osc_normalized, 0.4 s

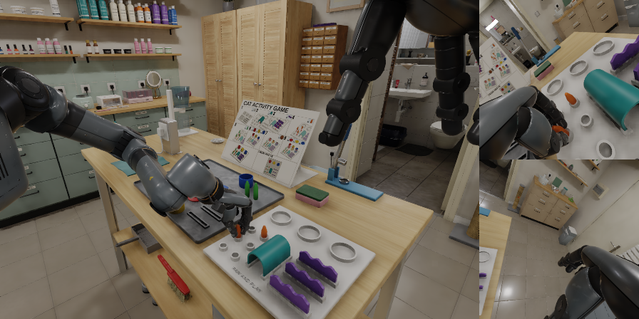R 649 -169 1264, 0 -1 -100, 100 0 0, 96, tips 17 -13 122, 29 106 123, 6 107 125, -18 107 121. L 550 182 905, 3 2 -100, -83 -56 -4, 5, tips 16 -35 123, 24 -56 124, 6 -56 124, -14 -43 56. Camera 493 -353 1319, 11 92 -38, 99 -12 -1

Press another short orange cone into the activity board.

[-0.002, -0.001, 0.001, 0.000, 0.000, 0.000, -1.00, 0.000, 0.000, 0.000, 0.000, 0.000, 0.000, 0.000, 0.000, 0.000, 0.000, 0.000, 0.000, -0.006, -0.003, -0.120, 0.000, 0.000, 0.000, 1.00, 0.000, 0.000, 0.000, 0.000, 0.000, 0.000, 0.000, 0.000, 0.000, 0.000, 0.000, 0.000]
